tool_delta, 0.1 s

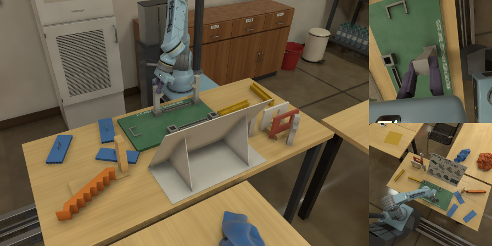R -111 660 1129, -39 89 -22, -50 0 87, 21. Base. Camera 809, 1 60 80, 100 -2 0

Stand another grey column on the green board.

R500500500500500500515
